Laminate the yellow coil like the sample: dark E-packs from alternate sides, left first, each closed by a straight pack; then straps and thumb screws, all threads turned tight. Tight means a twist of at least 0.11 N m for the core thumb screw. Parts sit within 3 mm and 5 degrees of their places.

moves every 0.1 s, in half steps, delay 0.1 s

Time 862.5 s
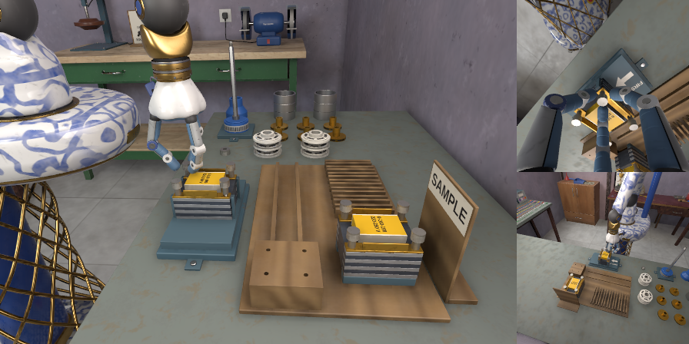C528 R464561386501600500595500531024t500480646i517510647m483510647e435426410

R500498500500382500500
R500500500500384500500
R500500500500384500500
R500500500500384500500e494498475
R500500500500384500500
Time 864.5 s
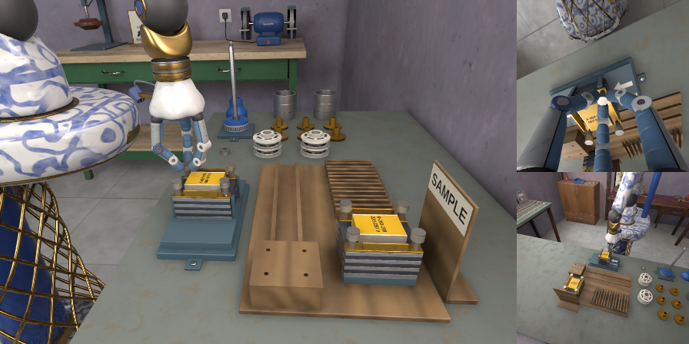C528 R464561386501600500590499544011t500486647i512506647m489507647e435426409

R499500502500618500500
R499500502500616500500
R500500500500616500500e512516545
R500500500502616501500
R499500502500618500500
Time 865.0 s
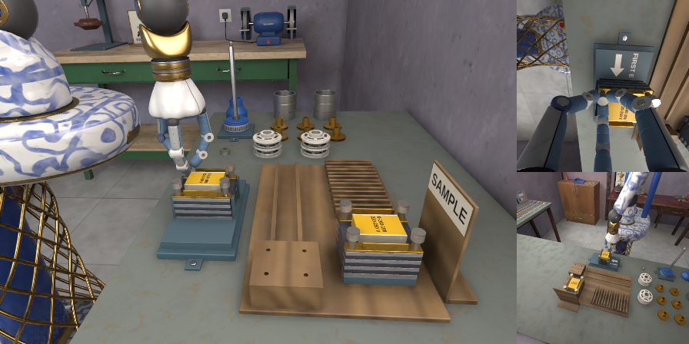C528 R464561385501600499579499439011t500486647i512507647m488507647e438429420

R500500500500618500500
R500500500500618500500e511526547
R500500500500618500500
R500500500500616500500i493499498m506494497
R500500500502616501500e512528541
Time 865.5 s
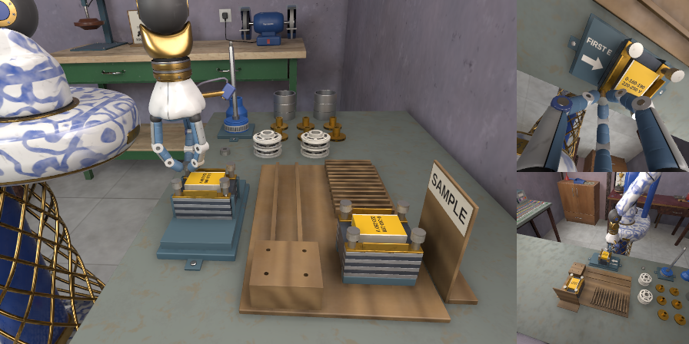C528 R464561386500600499468499405011t500486647i512507647m488507647e441437434

R500500500500616500500
R500500500500616500500
R500500500500616500500t500503498i495499497m505495497e511532535
R500500500502618501500t500503499i496499498m504496498
R500500500500618500500t500502499i497499499m503497498e509532531
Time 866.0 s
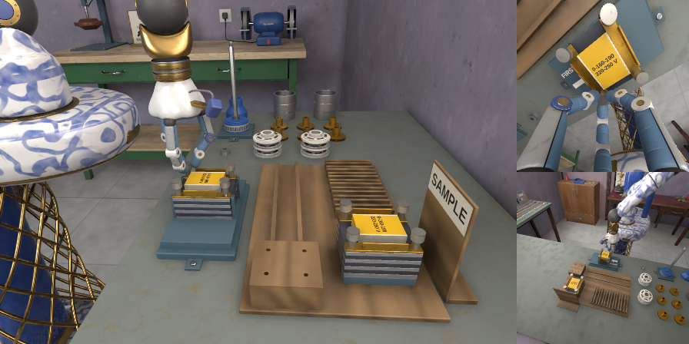C528 R464561386500600500401500487012t500486647i512507647m488506647e444445444

R498500499499618502500t500504499i495498498m505496497
R500500500501618503500t500504498
R501500498502612501500t500503498i496499498m504497497e508528521
R499500497500590500500t500501499i499500499m501499499
R500500500500562500500t500499500i501500500m499500500
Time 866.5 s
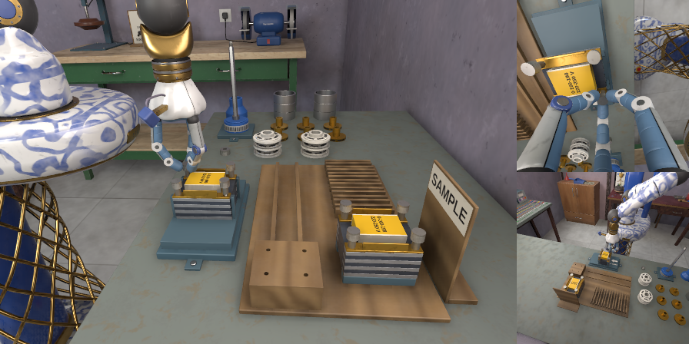C528 R464561386500600500435500576012t500486647i512507647m488507647e446452449

R500498500500532500500t500498500i501501500m498500500
Rt500498500i501502500m498500500
Rt500497500i502502500m498500500
Rt500495500i505503500m495503500
Rt500496500i504502500m496502500
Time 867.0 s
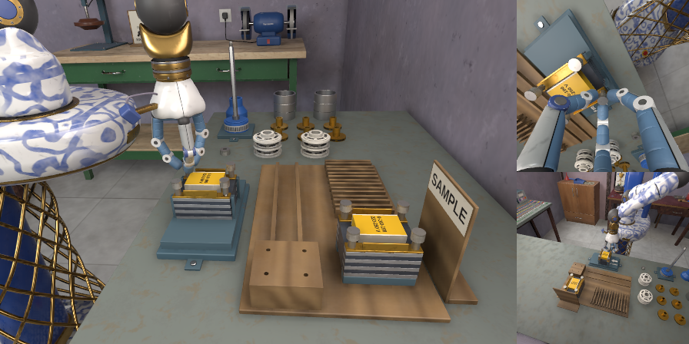C528 R464561386500600500460500592018t500483647i514509647m486508647e446453451

Rt500498500
R498500499500496500500
R498500499500478500500
R500500500500456500500
R500500500500428500500e496488491
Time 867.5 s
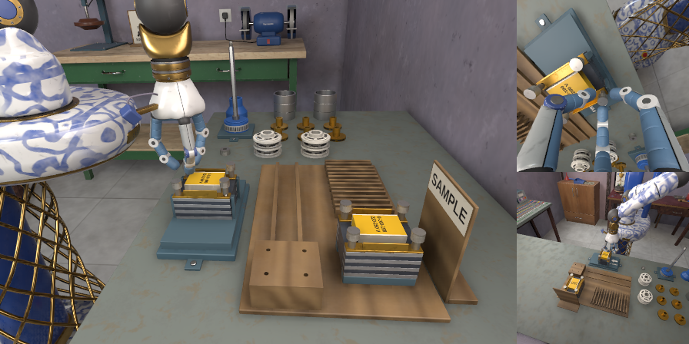C528 R464561386500600500453500589025t500480647i518510647m482510647e446452450

R500500500500406500500
R500500500500398500500
R500500500500398500500e496476481
R500500500501396498500
R500498500499396497500e491474476
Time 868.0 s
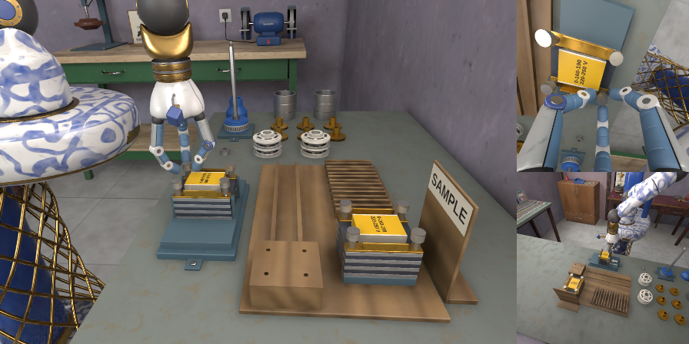C528 R464561386499600500403499523025t500480647i518510647m482510647e445447446

R500498500498398499500
R500500500500402500500
R500500500500420500500
R500500500500442500500t500503500i497498500m504498500
R499500502500468500500t500505500i495497500m506497500
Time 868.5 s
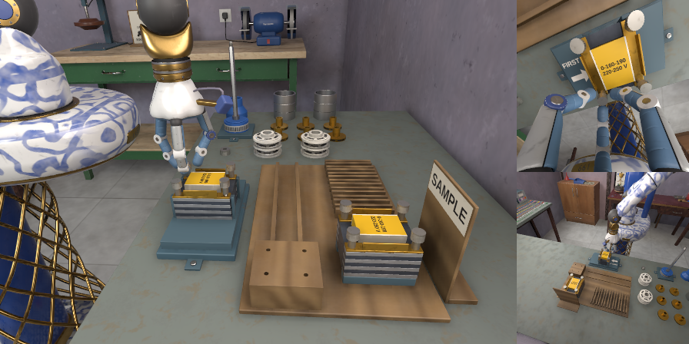C528 R464561385500600499422500437025t500480647i518510647m482510647e443440439

R500502500500490500500t500505500
Rt500505500i495497499m506497499
R500504500500502500500m502499499
R500504500500506500500t500510495i488493493m513492492e506508506
R500502500500512500500t500519489i478486484m524486483e505508508
